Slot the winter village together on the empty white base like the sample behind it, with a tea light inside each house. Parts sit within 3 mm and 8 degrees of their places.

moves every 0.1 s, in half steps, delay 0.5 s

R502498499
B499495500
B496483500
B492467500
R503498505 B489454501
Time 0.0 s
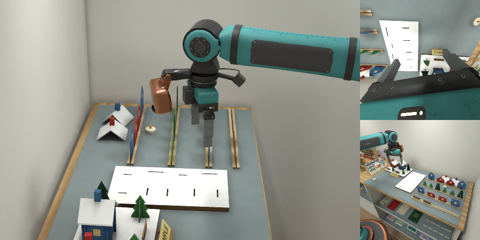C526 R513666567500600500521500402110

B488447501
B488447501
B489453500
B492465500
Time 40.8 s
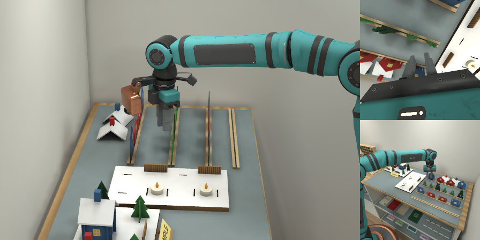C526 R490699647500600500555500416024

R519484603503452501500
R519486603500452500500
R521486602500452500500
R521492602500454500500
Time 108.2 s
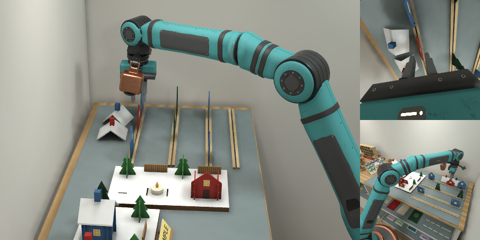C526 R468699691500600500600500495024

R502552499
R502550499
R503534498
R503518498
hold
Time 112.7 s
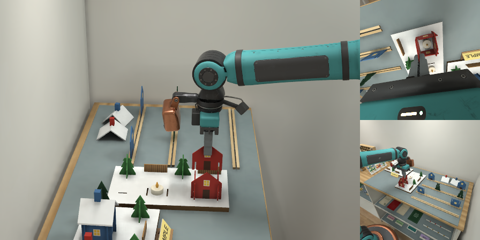C526 R519693592500600500496500400002

R504510500
R503512501
R502512499
R502512499
R502510499
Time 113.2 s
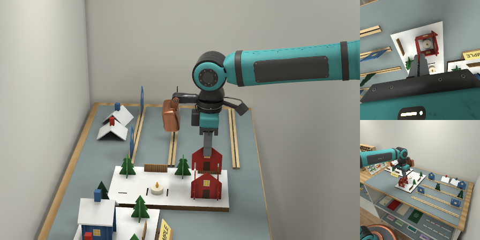C526 R519694592500600500495500400002

R502510499
R502510499
R502510499
R503510501
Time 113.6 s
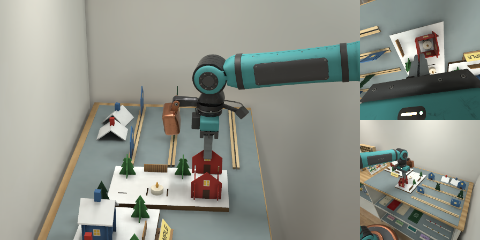C526 R519696592500600500496500400002

R503510501
R502512499
R502512499
R502510499
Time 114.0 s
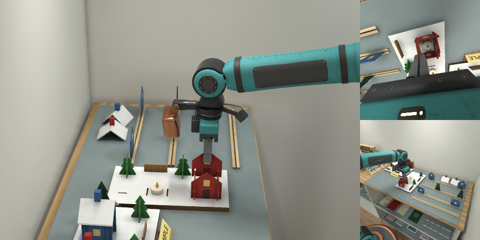C526 R519698592500600500496500400002

R502510499
R502510499
R502510499
R502510499
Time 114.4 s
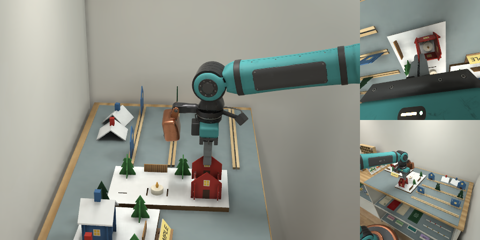C526 R519701592500600500496500400002

R503510501
R503512501
R502512499
R502512499
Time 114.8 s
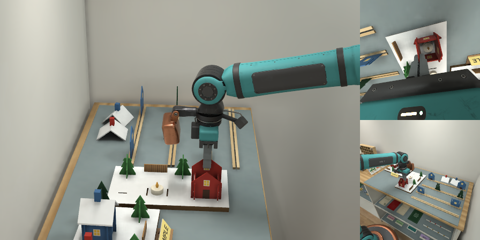C526 R519703592500600500496500400002

R502508499
hold
hold
R502498499500500500512
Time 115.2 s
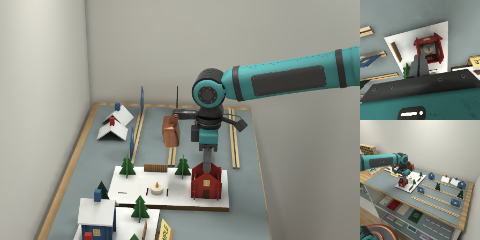C526 R519705592500600500496500400002

hold
hold
hold
R502492499
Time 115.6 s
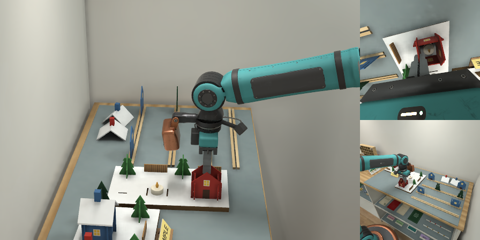C526 R519707592500600500496500400002

R502462499
R503428505500498500500
R504406530500486500500
R507410561500470500500
